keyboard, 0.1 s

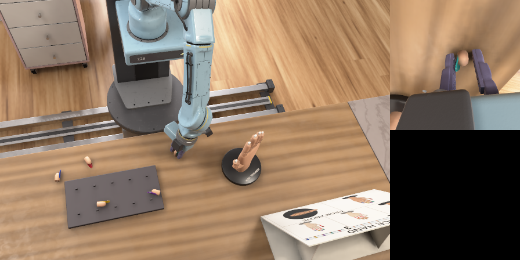R 56 1111 539, -19 96 -19, -68 1 73, 24. Base. Camera 1129, 9 87 49, 100 -10 0

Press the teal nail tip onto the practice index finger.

-
